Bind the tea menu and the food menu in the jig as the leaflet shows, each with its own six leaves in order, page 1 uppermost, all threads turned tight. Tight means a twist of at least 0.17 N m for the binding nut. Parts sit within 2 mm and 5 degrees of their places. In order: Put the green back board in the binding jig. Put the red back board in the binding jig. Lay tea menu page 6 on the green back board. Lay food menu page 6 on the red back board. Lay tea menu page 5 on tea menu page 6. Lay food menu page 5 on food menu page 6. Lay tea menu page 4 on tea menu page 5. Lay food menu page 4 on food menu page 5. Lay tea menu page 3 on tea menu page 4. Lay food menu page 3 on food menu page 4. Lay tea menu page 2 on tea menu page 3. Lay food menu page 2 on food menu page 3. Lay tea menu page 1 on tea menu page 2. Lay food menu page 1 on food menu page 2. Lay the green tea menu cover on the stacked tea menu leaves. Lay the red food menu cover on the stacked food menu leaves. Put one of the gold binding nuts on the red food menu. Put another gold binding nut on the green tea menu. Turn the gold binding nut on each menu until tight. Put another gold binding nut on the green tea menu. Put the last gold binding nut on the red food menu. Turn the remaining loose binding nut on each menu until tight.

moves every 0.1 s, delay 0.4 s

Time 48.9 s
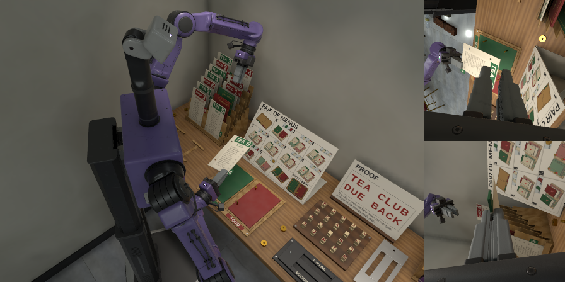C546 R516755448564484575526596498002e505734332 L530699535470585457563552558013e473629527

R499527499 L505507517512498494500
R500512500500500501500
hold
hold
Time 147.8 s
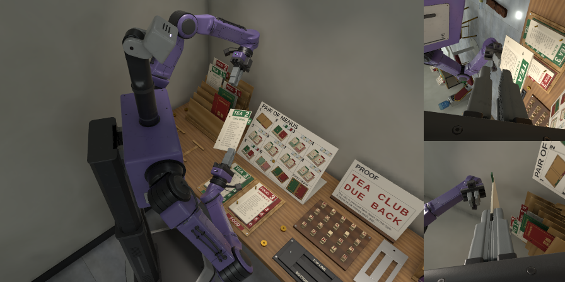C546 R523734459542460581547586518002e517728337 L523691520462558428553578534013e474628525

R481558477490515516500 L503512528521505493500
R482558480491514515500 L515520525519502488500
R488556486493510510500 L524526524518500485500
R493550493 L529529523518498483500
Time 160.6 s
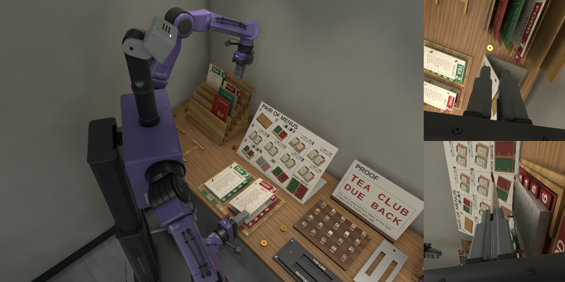C546 R538777413575500567512598487002e503718316 L533704548485598485566521572013e472623517

hold
hold
R500499501
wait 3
R500501500501501500500 L487502520501502502500
R500503499 L474503541503503503500
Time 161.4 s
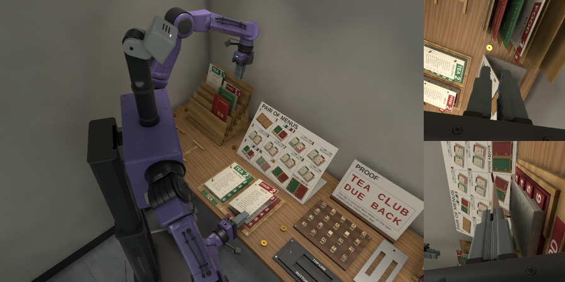C546 R538778413575500567512598487002e503719317 L533704548485598485566521572013e472623517

R500505499 L464505559504505503500
R500506500 L462506566503505502500
R500507501 L463507568503505500500
R500508500 L465509568502504498500e488513529
R500509500 L468509568502504495500
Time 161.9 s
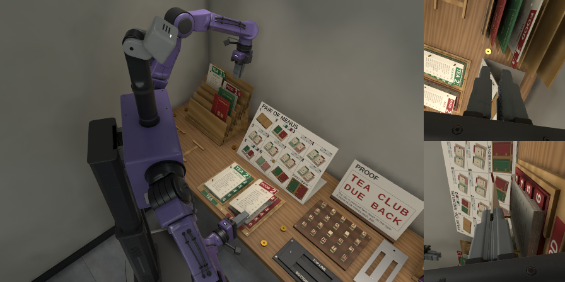C546 R538779413575500566511599487002e503719317 L530705552483598487567521572013e472623519

R500510499 L470512566501504493500
R500507500 L474521557501503493500
L478530545501502493500
L486526527
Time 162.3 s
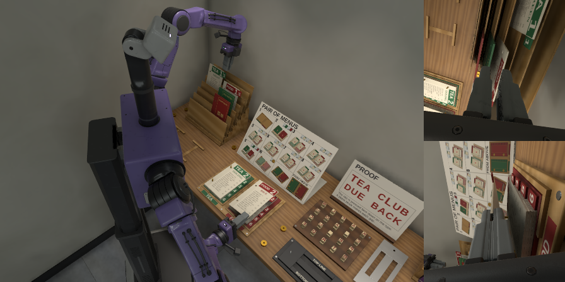C546 R538781413575500566512599488002e503721318 L518707574482598490570520569013e467626528

L493516513
hold
L500501500
hold
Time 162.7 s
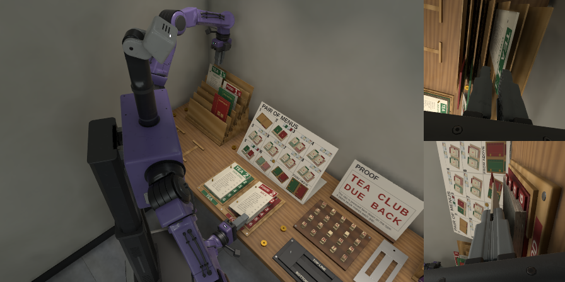C546 R538783413575500566511599487002e503722319 L510713593489599491574514566013e463633538

hold
L500507500
R500500500 L500514500
L500520499
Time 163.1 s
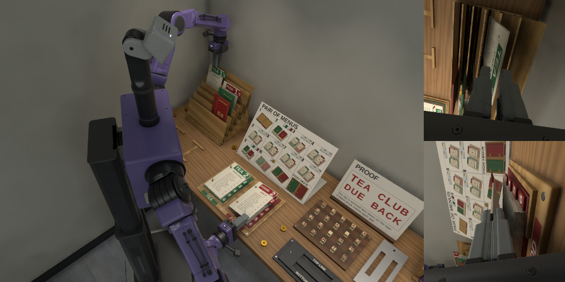C546 R539783413575500566511599487002e503722319 L508717596491599492574512566013e462634541

L499520500
L499515500
hold
hold
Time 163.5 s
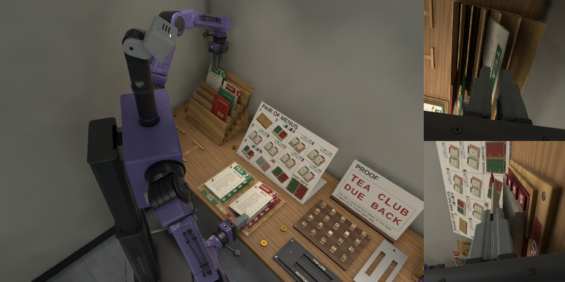C546 R538783413575500566511599487002e503722319 L508718597491599492574512566013e462635541

R500500500500500500511 L500500499500500500487
hold
R500500500
hold
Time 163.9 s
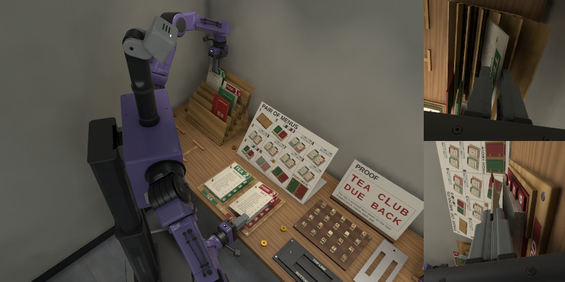C546 R539783413575500566511599487002e503722319 L508724597491599492574512566013e463636542

hold
hold
R499500498 L502496501
R496498486 L504476503499500500500
